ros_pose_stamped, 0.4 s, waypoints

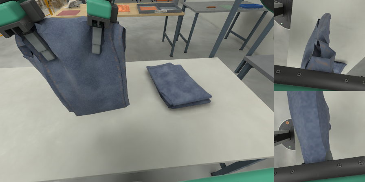R 486 66 1202, -3 27 -96, 99 13 0, 14. L 471 189 1199, 2 -20 -98, 99 14 -1, 10. Base. Head -7 46. Camera 135 -9 1372, 69 -8 -72, -12 -99 0
right_pose: {position: {x: 0.4863, y: 0.0663, z: 1.2025}, orientation: {x: -0.652, y: -0.746, z: -0.090, w: 0.102}}
right_gripper: {position: 0.0144}
left_pose: {position: {x: 0.4708, y: 0.1895, z: 1.1991}, orientation: {x: 0.652, y: 0.751, z: -0.071, w: 0.075}}
left_gripper: {position: 0.0105}
base: {forward: 0.0000, left: 0.0000, turn_left: 0.000}
head: {pan: -0.120, tilt: 0.800}

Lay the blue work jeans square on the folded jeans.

right_pose: {position: {x: 0.4862, y: 0.0672, z: 1.2036}, orientation: {x: -0.651, y: -0.747, z: -0.091, w: 0.103}}
right_gripper: {position: 0.0076}
left_pose: {position: {x: 0.4705, y: 0.1900, z: 1.2000}, orientation: {x: 0.651, y: 0.752, z: -0.070, w: 0.074}}
left_gripper: {position: 0.0068}
base: {forward: 0.0052, left: -0.1204, turn_left: 0.008}
